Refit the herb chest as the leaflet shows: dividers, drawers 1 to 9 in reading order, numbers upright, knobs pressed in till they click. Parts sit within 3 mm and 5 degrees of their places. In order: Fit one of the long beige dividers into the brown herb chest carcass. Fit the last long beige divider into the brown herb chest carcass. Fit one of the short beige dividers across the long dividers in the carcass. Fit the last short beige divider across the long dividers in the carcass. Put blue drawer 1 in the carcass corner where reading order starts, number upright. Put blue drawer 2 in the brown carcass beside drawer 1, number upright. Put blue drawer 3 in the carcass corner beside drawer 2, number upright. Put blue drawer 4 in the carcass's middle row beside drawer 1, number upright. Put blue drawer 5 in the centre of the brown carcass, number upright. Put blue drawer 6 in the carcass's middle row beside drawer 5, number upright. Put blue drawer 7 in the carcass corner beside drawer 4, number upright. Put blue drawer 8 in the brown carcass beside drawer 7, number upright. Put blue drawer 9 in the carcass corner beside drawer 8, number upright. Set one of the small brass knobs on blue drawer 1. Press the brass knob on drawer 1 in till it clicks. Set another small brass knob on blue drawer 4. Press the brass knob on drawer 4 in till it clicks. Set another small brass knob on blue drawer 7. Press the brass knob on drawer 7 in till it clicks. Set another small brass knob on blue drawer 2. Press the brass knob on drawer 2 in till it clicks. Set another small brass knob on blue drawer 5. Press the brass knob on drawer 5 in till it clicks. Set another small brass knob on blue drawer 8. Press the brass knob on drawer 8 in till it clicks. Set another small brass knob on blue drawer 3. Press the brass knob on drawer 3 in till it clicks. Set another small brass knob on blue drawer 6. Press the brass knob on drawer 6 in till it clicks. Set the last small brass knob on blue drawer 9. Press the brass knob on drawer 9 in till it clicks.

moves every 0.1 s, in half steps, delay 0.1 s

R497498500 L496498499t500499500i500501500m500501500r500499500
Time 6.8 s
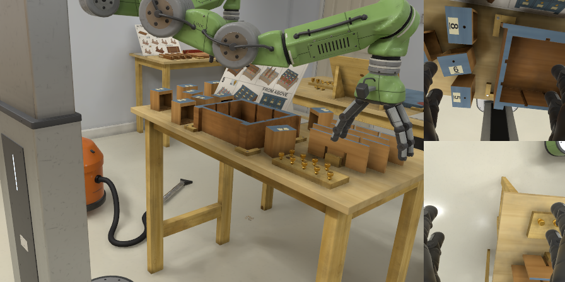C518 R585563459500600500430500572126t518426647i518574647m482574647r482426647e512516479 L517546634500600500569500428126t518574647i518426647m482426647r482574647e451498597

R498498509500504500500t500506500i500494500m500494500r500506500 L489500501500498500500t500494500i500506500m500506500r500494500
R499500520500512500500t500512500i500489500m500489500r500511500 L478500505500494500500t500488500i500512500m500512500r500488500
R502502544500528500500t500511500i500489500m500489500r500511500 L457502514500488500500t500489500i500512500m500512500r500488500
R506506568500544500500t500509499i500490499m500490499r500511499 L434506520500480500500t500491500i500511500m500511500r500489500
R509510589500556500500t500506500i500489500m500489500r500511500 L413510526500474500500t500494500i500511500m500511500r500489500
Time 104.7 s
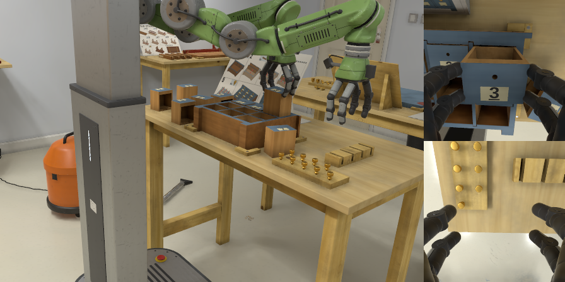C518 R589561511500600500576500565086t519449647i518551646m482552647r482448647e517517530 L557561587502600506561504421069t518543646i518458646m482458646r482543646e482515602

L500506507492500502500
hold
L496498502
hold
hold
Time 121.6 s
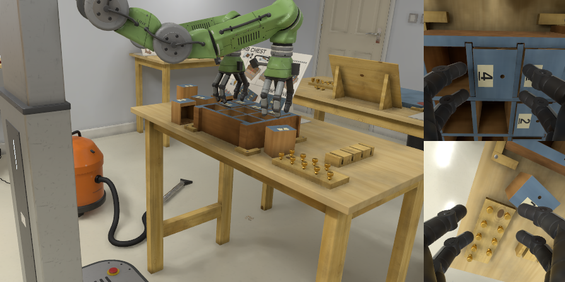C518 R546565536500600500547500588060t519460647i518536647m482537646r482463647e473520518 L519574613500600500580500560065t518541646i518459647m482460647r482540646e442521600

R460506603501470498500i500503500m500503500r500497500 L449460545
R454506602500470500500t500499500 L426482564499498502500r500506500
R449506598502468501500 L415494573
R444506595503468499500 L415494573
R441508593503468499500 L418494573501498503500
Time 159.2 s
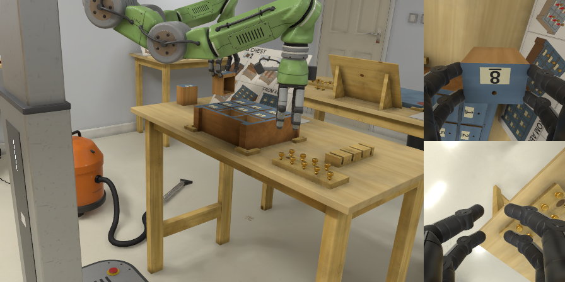C518 R545561488499600500514500599022t518481647i518519647m482519647r482481647e474519507 L514558651502600500563498578069t518543646i518458646m482458646r482543646e444510619

L503488387499436497500
L504494385499434497500
L504496385501434496500
L503496387501436496500
L503496387501436496500
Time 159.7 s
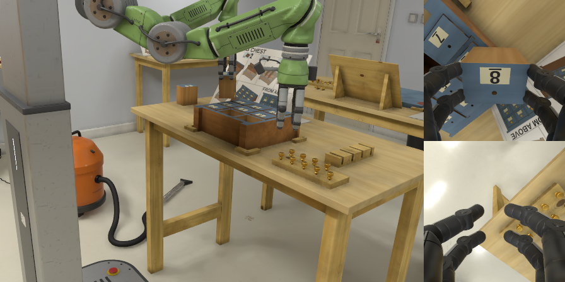C518 R546561488499600500514500599022t518481647i518519647m482519647r482481647e474519507 L516555621505600504509496600069t518543646i518458646m482458646r482543646e441517604

L503496387502434497500
L503496387502434497500
L502498391502438497500
L503500401501444498500
L504508426501458498500
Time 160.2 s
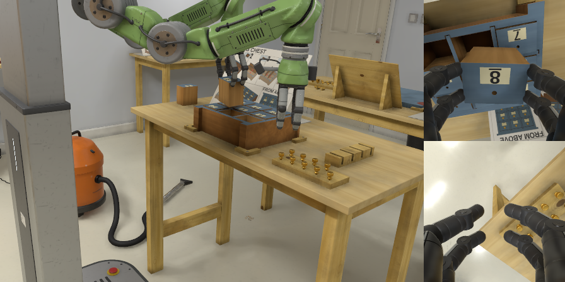C518 R545561488499600500514500599022t518481647i518519647m482519647r482481647e474519507 L517555594505599510456494590069t518543646i518458646m482458646r482543646e442520590

L499520461500478500500
L496520488500492500500
hold
L496500502
hold
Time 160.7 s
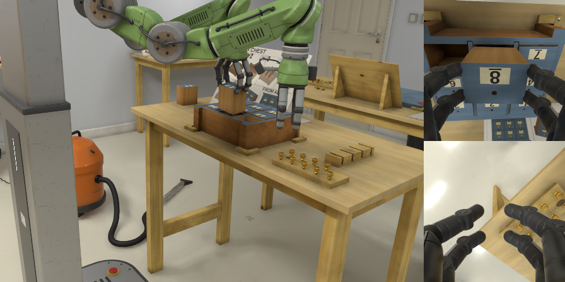C518 R546561488499600500514500599022t518481647i518519647m482519647r482481647e474519507 L518559584503599512439493579069t518543646i518458646m482458646r482543646e443521585

hold
L498500499
L498504499
L496508499
L496508499
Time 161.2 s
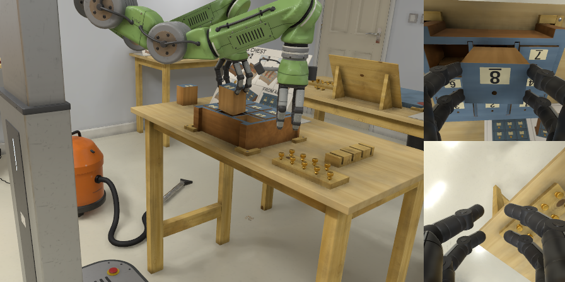C518 R546561488499600500514500599022t518481647i518519647m482519647r482481647e474519507 L518560583503599511439493579069t518543646i518458646m482458646r482543646e443521585

L497504498
L496500495498500499500
L497502501492500502500
L501506510486500503500
L502510516485500504500
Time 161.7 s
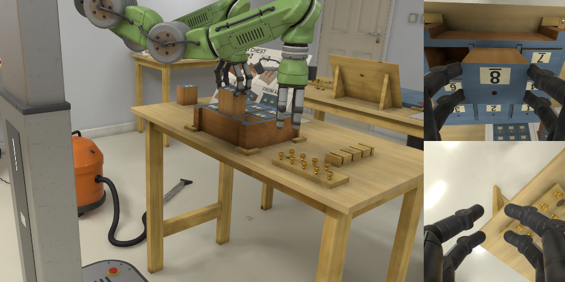C518 R545561488499600500514500599022t518481647i518519647m482519647r482481647e474519507 L518561583502600508439495579069t518543646i518458646m482458646r482543646e443522586

L500510514486500503500
L499506509492500502500
hold
hold
hold
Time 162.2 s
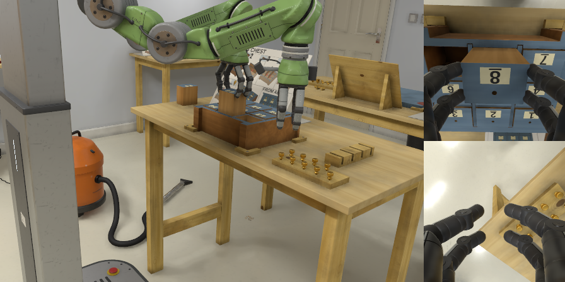C518 R546561488499600500514500599022t518481647i518519647m482519647r482481647e474519507 L519563585500600500439500579069t518543646i518458646m482458646r482543646e444521589

L497506501
L497518501
L497534501
L497546501
L497546501
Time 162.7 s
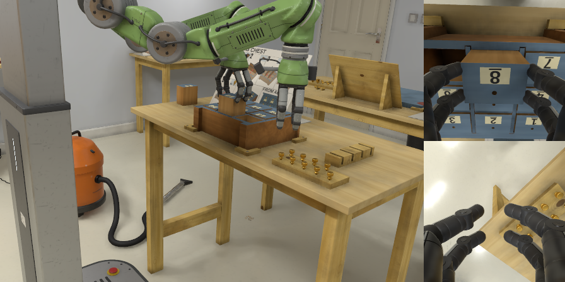C518 R545561488499600500514500599022t518481647i518519647m482519647r482481647e474519507 L519569585500600500439500579069t518543646i518458646m482458646r482543646e444522589

L497538501
L497526501
L494518501
hold
L497502501
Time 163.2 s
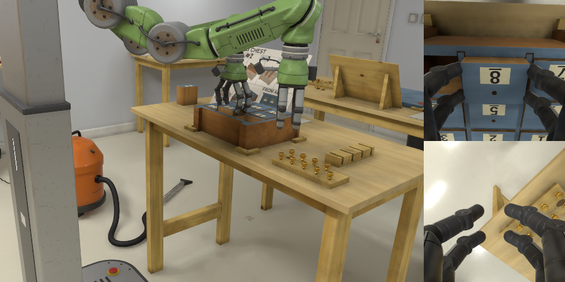C518 R545561488499600500514500599022t518481647i518519647m482519647r482481647e474519507 L519577586500600500439500579069t518543646i518458646m482458646r482543646e442525589

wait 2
Lt500480497i500531494m500531494r500467493
Lt500493499i500511499m500511499r500488499
Lt500501500i500499500m500499500r500501500
Lt500501500i500499500m500499500r500501500
Lt500502500i500499500m500499500r500501500
Lt500502500i500498500m500499500r500502500
Lt500505500i500495500m500495500r500505500
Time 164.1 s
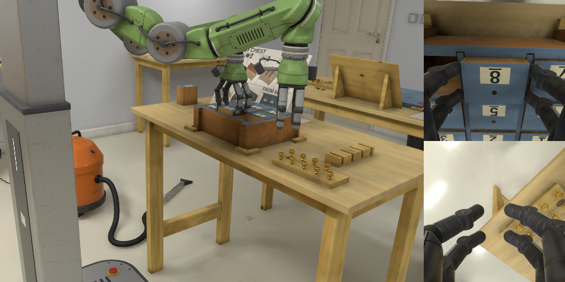C518 R545561488499600500514500599022t518481647i518519647m482519647r482481647e474519507 L519577585500600500439500579074t518546646i518455647m482455647r482545647e442525589

Lt500504500i500495500m500495500r500505500
Lt500502500r500503500
hold
L496496499
L497486501
L495476504500502500500t500502500i500498500m500498500r500502500
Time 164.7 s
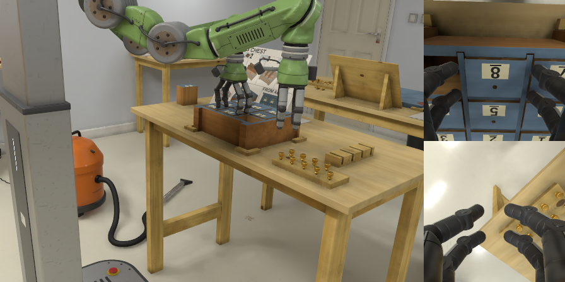C518 R545561488499600500514500599022t518481647i518519647m482519647r482481647e474519507 L519577585500600500439500579083t518550646i518450647m482450647r482550647e442525589

L487472527500510500500
L478474555500520500500
L469484580500532500500
L461496594500538500500
L459502602502540501500
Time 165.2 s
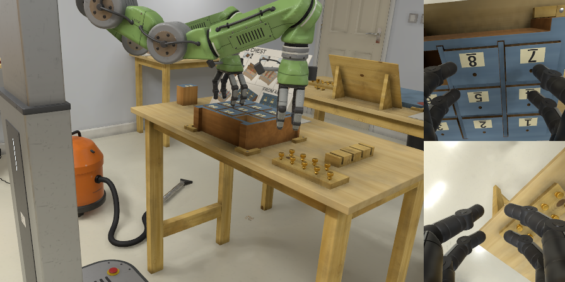C518 R545561488499600501514500599022t518481647i518519647m482519647r482481647e474519507 L515571596501600500451500587087t518551646i518449647m482449647r482551647e439526593

L459502602502542501500
L460504601502542501500
L460504601502540501500
L461502602502540501500
L460502603500542500500
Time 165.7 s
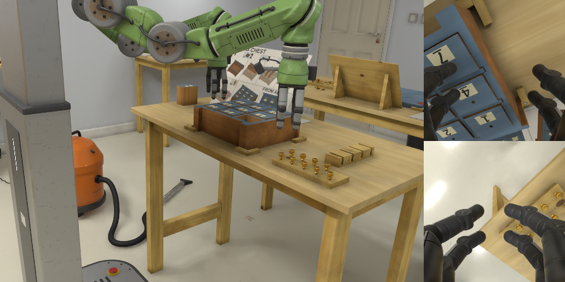C518 R545561488499600501514500599022t518481647i518519647m482519647r482481647e474519507 L505573623500600500487500599087t518551646i518449647m482449647r482551647e432528603

L459502602500542500500
L459500602502540501500
L460502601502540501500
L461502602503542499500
L460500601503542499500
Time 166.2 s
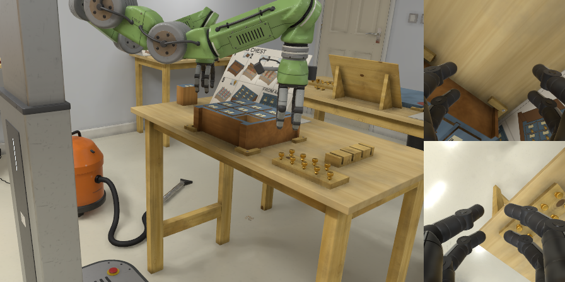C518 R545561488499600501514500599022t518481647i518519647m482519647r482481647e474519507 L496573647500600499521501598087t518551646i518449647m482449647r482551647e429527614

L459502602502540501500
L460502601500540500500
L460502601501540498500
L461500602503542499500
L461500599503540499500
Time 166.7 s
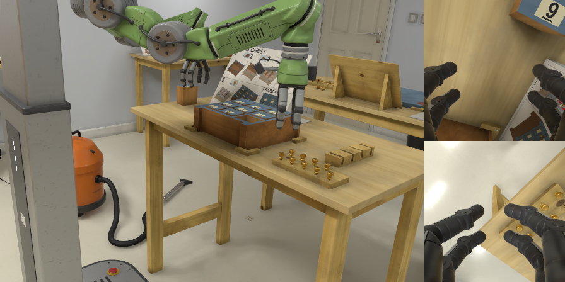C518 R545561488499600501514500599022t518481647i518519647m482519647r482481647e474519507 L486574675500600499556501583087t518551646i518449647m482449647r482551647e428522627

L463500593501538498500
L467500582501532498500
L476500558503524499500
L484500535503514499500
L493498514502506501500
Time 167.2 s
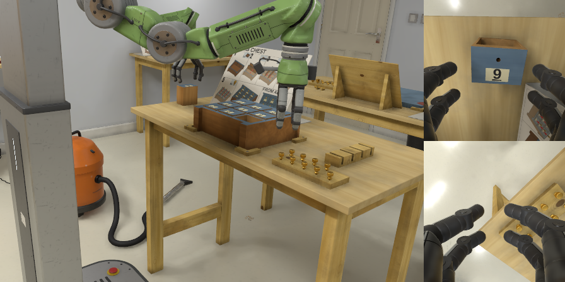C518 R545561488500600500514500599022t518481647i518519647m482519647r482481647e474519507 L476575700500600499581500558087t518551646i518449647m482449647r482551647e428514640

L498496503
hold
hold
hold
hold
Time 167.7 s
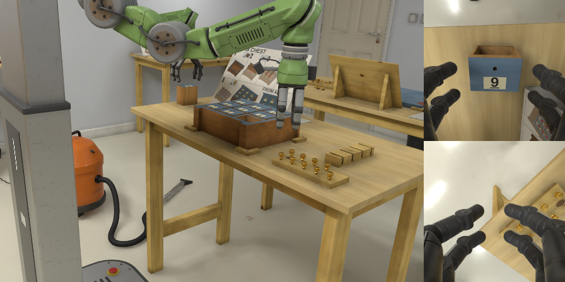C518 R545561488499600500514500599022t518481647i518519647m482519647r482481647e474519507 L476575702500600500583500556087t518551646i518449647m482449647r482551647e428512642

hold
L499500497
hold
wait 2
L498506496
L498514496501500498500
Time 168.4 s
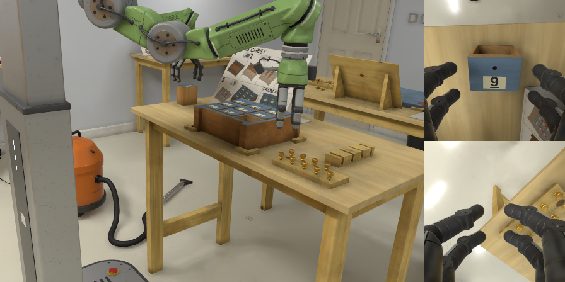C518 R545561488499600500514500599022t518481647i518519647m482519647r482481647e474519507 L476575702500600500583500556087t518551646i518449647m482449647r482551647e428513642

L499526497
L499530497
L499526497
L498520499
hold
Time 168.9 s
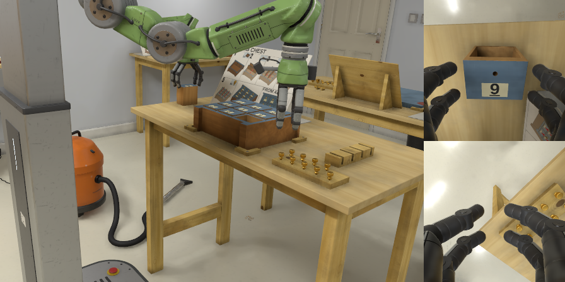C518 R545561488499600500514500599022t518481647i518519647m482519647r482481647e474519507 L476582702500600500583500556087t518551646i518449647m482449647r482551647e428514641

L498502499
hold
Lt500496500i500503500m500503500r500497500
Lt500493500i500505500m500505500r500495500
Lt500494500i500505500m500505500r500495500
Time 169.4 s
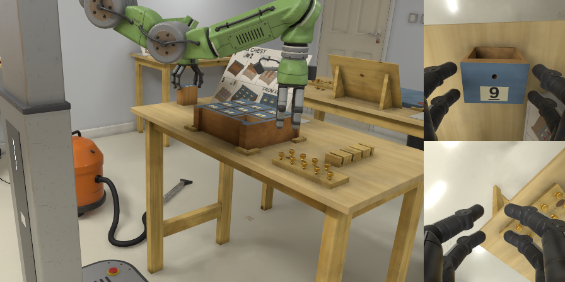C518 R545561488499600500514500599022t518481647i518519647m482519647r482481647e474519507 L476583702500600500583500556087t518551646i518449647m482449647r482551647e428514641

Lt500497500i500505500m500505500r500495500
Li500505500m500505500r500495500
Li500505500m500505500r500495500
Lt500498500i500501500m500501500r500499500
Lt500496500
Lt500495500i500509500m500509500r500491500
Lt500484498i500526496m500526496r500474496
Lt500474495i500541490m500541490r500460490
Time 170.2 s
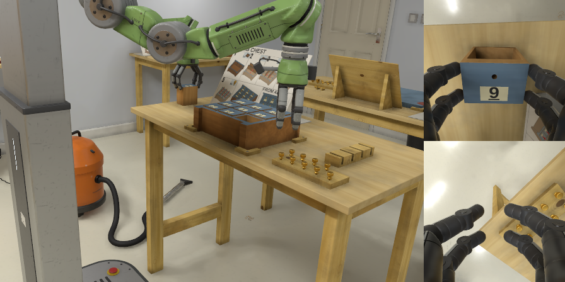C518 R545561488499600500514500599022t518481647i518519647m482519647r482481647e474519507 L476583702500600500583500556074t518544646i518455647m482455647r482545647e428514641

Lt500471494i500543488m500543488r500457488
L497496498i500542488m500542488
L497484498m500541488
L498468499
L499442497
L502422487500504500500
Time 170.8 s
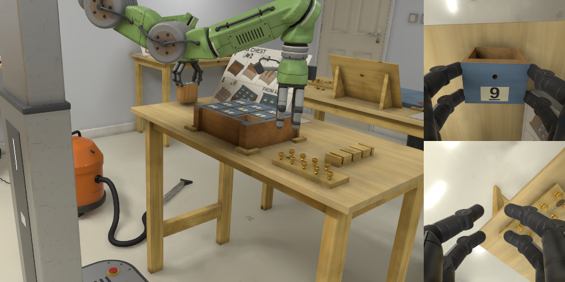C518 R545561488499600500514500599022t518481647i518519647m482519647r482481647e474519507 L476578702500600500583499556069t518543646i518458646m482458646r482543646e428514641

L514426457499514502500
L528444422499524502500
L538464403501530503500
L541474395499532504500
L542480393499534504500
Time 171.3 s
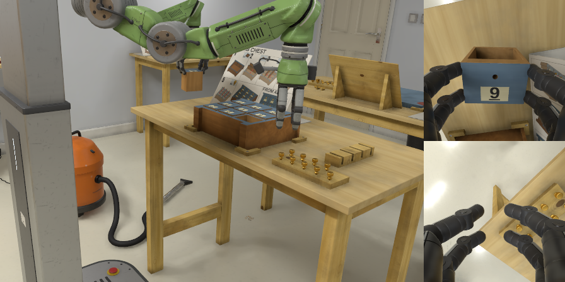C518 R545561488499600500514500599022t518481647i518519647m482519647r482481647e474519507 L482564688500600502590499543069t518543646i518458646m482458646r482543646e428515632

L541482395501534503500
L541482395501534503500
L540482397501534503500
L540482397499534502500
L539482394499534502500
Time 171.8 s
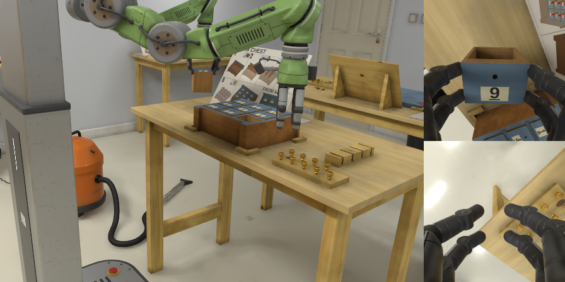C518 R545561488499600500514500599022t518481647i518519647m482519647r482481647e474519507 L494559658498600504599501511069t518543646i518458646m482458646r482543646e431517618

L538480396501534503500
L540480397501534503500
L540480397502532501500
L539480398502532501500
L539482398500532500500
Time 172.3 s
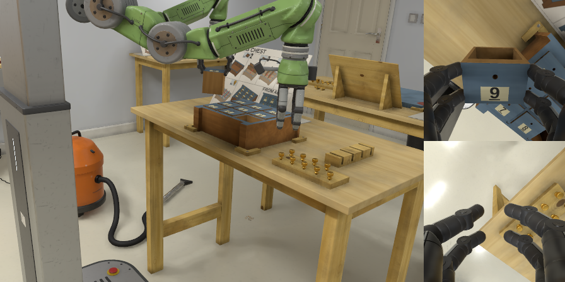C518 R545561488499600500514500599022t518481647i518519647m482519647r482481647e474519507 L504554633498600506598504483069t518543646i518458646m482458646r482543646e435514606

L539480398500534500500
L537480397502534501500
L537480397502532501500
L537480397500532500500
L539480398501532498500
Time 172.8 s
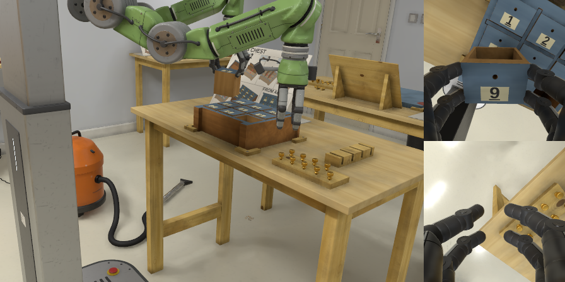C518 R545561488499600500514500599022t518481647i518519647m482519647r482481647e474519507 L516549602498600509587506451069t518543646i518458646m482458646r482543646e442509595

L539480398501534498500
L539482398501534498500
L537490400501532498500
L534506405501530498500
L526536428499524497500
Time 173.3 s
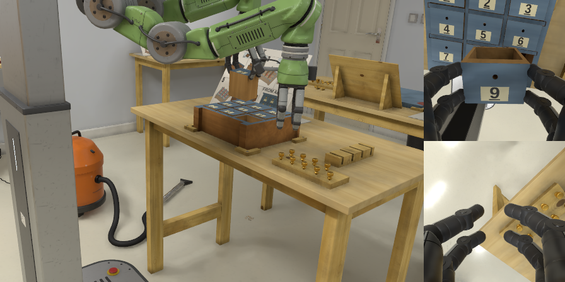C518 R545561488499600500514500599022t518481647i518519647m482519647r482481647e474519507 L527546575501599511568508427069t518543646i518458646m482458646r482543646e451502582

L515562455499516497500
L506558480
L499538494
L496518502
hold
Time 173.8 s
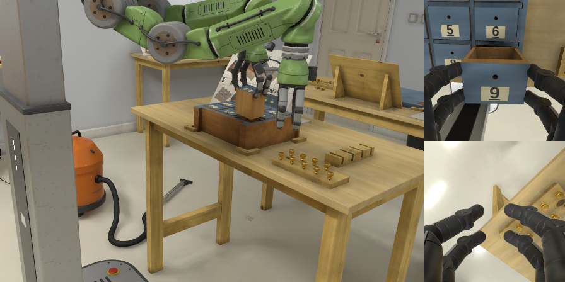C518 R546561488499600500514500599022t518481647i518519647m482519647r482481647e473519507 L531558566502599512561508421069t518543646i518458646m482458646r482543646e454504577

hold
hold
hold
hold
L495498504
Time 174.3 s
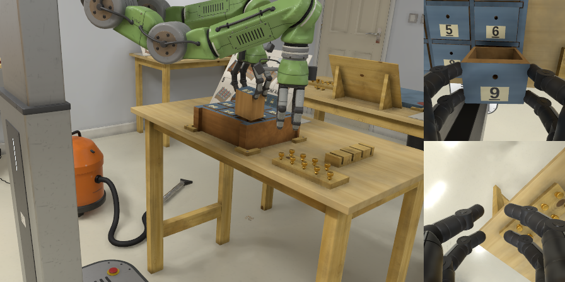C518 R545561488499600500514500599022t518481647i518519647m482519647r482481647e474519507 L531559566503599511561507421069t518543646i518458646m482458646r482543646e454505577

hold
hold
hold
L497502501
L497504501500502500500
L497506501
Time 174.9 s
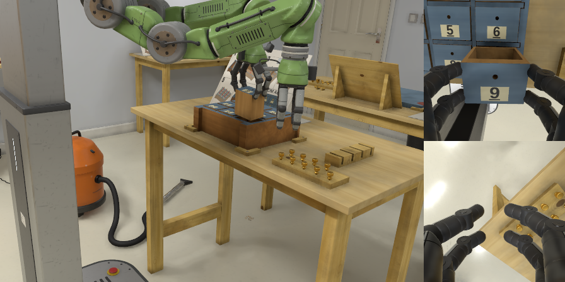C518 R545561488499600500514500599022t518481647i518519647m482519647r482481647e474519507 L531559567503599511561507421069t518543646i518458646m482458646r482543646e454505577

L497506501
L497504498
L496502495498500499500
L497504501493500500500
L498506511486500503500
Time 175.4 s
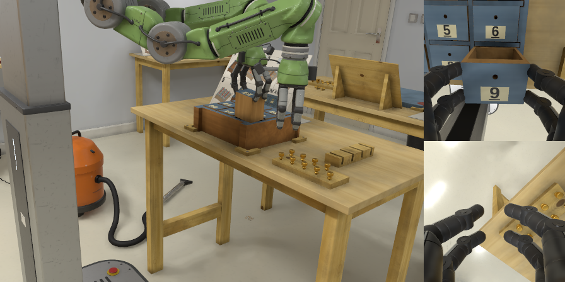C518 R545561488499600500514500599022t518481647i518519647m482519647r482481647e474519507 L531561567503599511560507421069t518543646i518458646m482458646r482543646e454506577

L500508514483500503500
L502510516486500503500
L499506509492500502500
hold
hold
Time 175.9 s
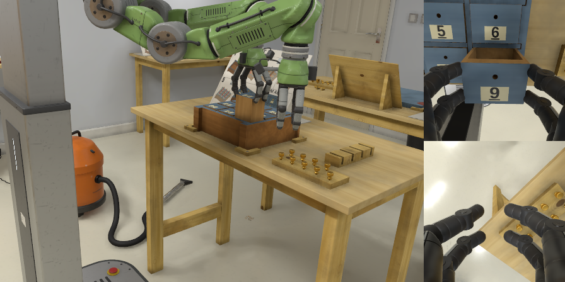C518 R546561488499600500514500599022t518481647i518519647m482519647r482481647e474519507 L532563569500600500560499420069t518543646i518458646m482458646r482543646e455506581

L497496501
hold
L497500501
L497508501
L497518501
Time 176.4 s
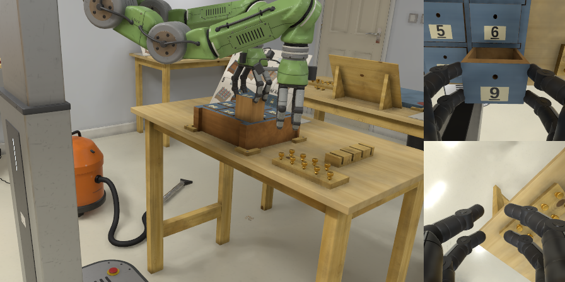C518 R545561488499600500514500599022t518481647i518519647m482519647r482481647e473519507 L532563569501600500560499420069t518543646i518458646m482458646r482543646e455506581

L496532499
L496546499
L496546502
L497536501
L497526501
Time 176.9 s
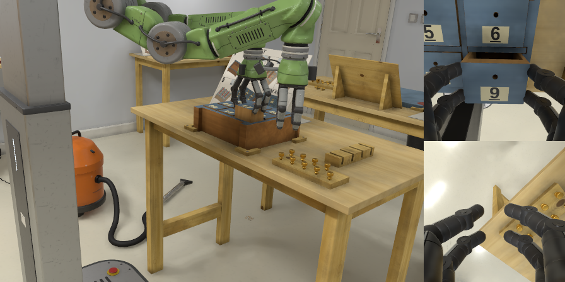C518 R545561488499600500514500599022t518481647i518519647m482519647r482481647e474519507 L532573569500600500560500420069t518543646i518458646m482458646r482543646e455508581

L496518499
L497508501
hold
hold
hold
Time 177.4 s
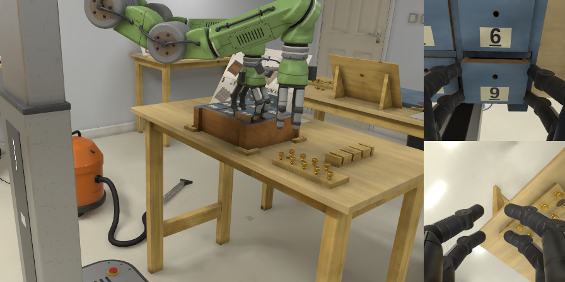C518 R545561488499600500514500599022t518481647i518519647m482519647r482481647e473519507 L532578569500600500560499420069t518543646i518458646m482458646r482543646e455509581

Lt500485499i500522497m500522497r500477497
Lt500501500i500500501m500500501r500500501
Li500499500m500499500r500501500
Lt500501500i500499500m500499500r500501500
Lt500501500i500499500m500499500r500501500
Lt500502500i500498500m500498500r500502500
Lt500505500i500494500m500494500r500505500
Lt500504500i500495500r500504500
Lt500502500
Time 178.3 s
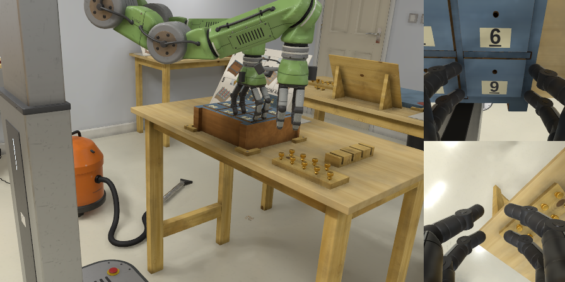C518 R545561488499600500514500599022t518481647i518519647m482519647r482481647e474519507 L532577569501600500560499420078t518548646i518454647m482454647r482547647e455509581

Lm500498499
Lm500500499
Lm500501500
R498502506 Li500500499
R502508516
R508520532
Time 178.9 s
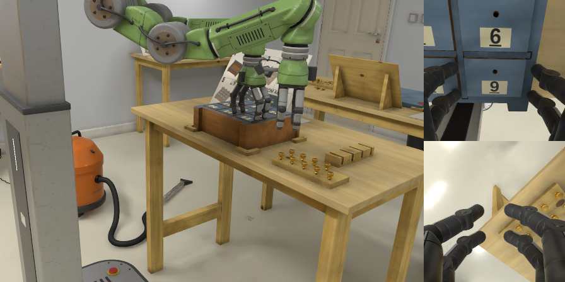C518 R546561489499600500514500599022t518481647i518519647m482519647r482481647e474519507 L532577569501600500560499420083t518549646i518450647m482451647r482550647e455509581

R512536551e501516513
R513548571 L497492501
R510556583 L497478501
R504560589 L489462509
R496562589 L477448523500496500500
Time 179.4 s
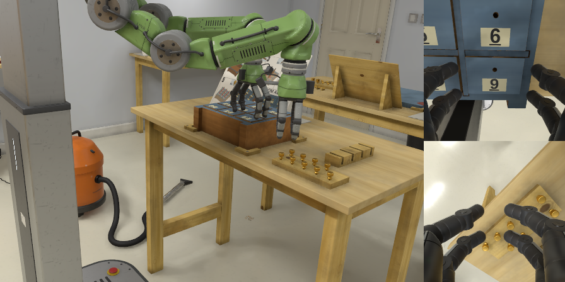C518 R549572503499600500514500599022t518481647i518520647m482519647r482481647e474524511 L532576569501600500560499420083t518549646i518450646m482451647r482550647e455509581

R488558583 L462454547502494501500
R482552577 L445472572501490503500
R482542563 L433488587501488503500
R487528542 L429492592499488502500
R492514523501498498500 L430494591501488503500
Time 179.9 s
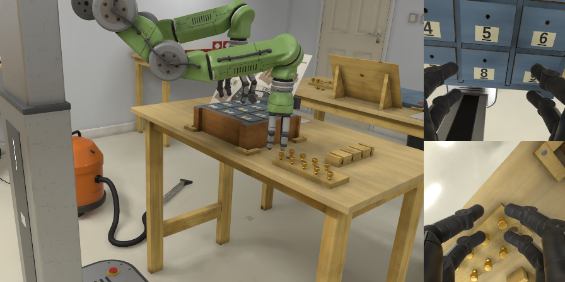C518 R547588525499600500514500599022t518481647i518520647m482519647r482481647e471531516 L519566585501600500566499425083t518549646i518450646m482451647r482550647e444516588

R494506508 L430494591501488503500
R497500501501500498500 L430494591501488503500
L430494591501488503500
L432494592502488501500
L431494593502488501500
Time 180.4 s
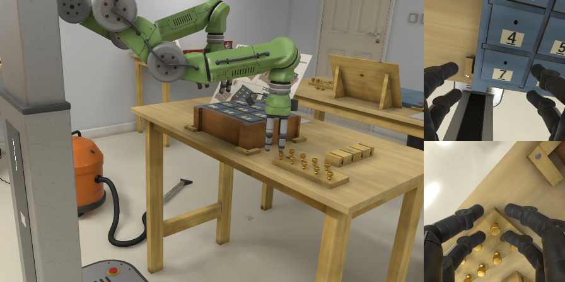C518 R546589527500600500513500599022t518481647i518520647m482519647r482481647e470532516 L502565609501600499574499433083t518549646i518450646m482451647r482550647e428522597

L429494592501488503500e458506523
L429494592501488503500e466506523
L431494593501488503500
L431494593501488503500
L430494591502488501500
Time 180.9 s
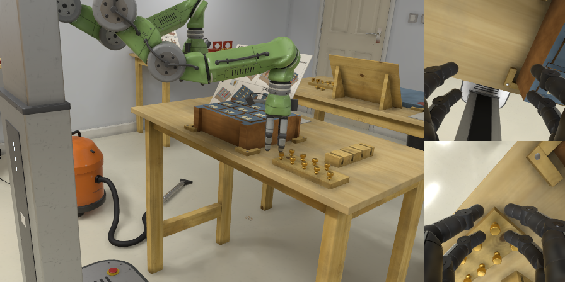C518 R546589527500600500513500599022t518481647i518520647m482519647r482481647e470532516 L484563633501600499581499441083t518549646i518450646m482451647r482550647e417523603

L430494591502488501500
L430494591501488503500
L429494589501488503500
L424494586502488501500
Re502502501 L420492581502488501500e478484519
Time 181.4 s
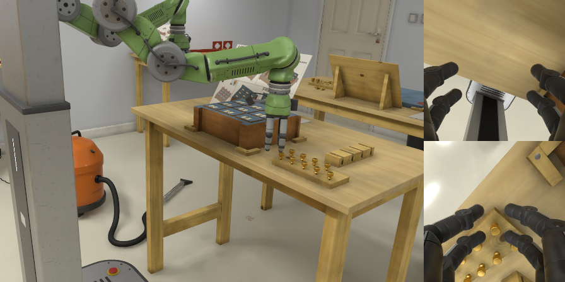C518 R546589527500600500513500599022t518481647i518520647m482519647r482481647e470532516 L466561657501600499587499450083t518549646i518450646m482451647r482550647e410522609

L415492573502488501500
L410492567502488501500
Re502502501 L405494560502488501500e473484511
L401492555502488501500
L398494545502488501500
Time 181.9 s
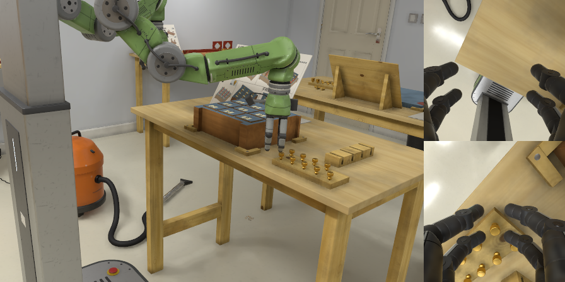C518 R546589527500600500513500599022t518481647i518520647m482519647r482481647e470532516 L443560676501600499592499460083t518549646i518450646m482451647r482550647e403518613

L394494540501488503500
L392492532501490503500
L391492526501490503500
L390494525502490501500
L390494525502488501500
